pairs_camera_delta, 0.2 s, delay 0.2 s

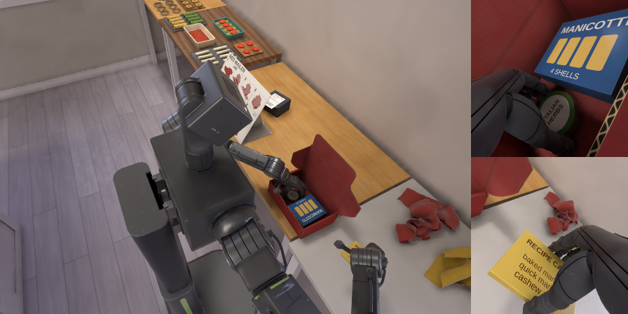R 399 323 885, 1 63 77, 80 -47 38, 70, tips 13 -3 104, 17 81 107, 3 79 106, -11 79 102, -23 78 90. L 249 165 1232, 0 64 76, -100 1 0, 62, tips 13 -4 106, 18 -78 106, 4 -79 106, -11 -81 102, -23 -81 89. Base. Camera 1884, 1 -64 -77

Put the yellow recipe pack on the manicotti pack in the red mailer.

R: position x=-5 y=-7 z=+9 grip=-15 thumb thumb_x=-1 thumb_y=+17 thumb_z=+1 index index_x=+0 index_y=-4 index_z=+1 middle middle_x=+1 middle_y=-8 middle_z=+0 ring ring_x=+0 ring_y=-2 ring_z=+0 little little_x=+0 little_y=+0 little_z=+0 | L: position x=-16 y=-51 z=-65 rotation rx=-0.1 ry=+0.2 rz=-0.2 grip=+10 thumb thumb_x=+0 thumb_y=+7 thumb_z=-2 index index_x=+0 index_y=-4 index_z=+0 middle middle_x=+0 middle_y=-3 middle_z=+0 ring ring_x=+0 ring_y=+0 ring_z=+0 little little_x=+0 little_y=-1 little_z=-1 | base forward=+0 left=+0 turn_left=+0.0
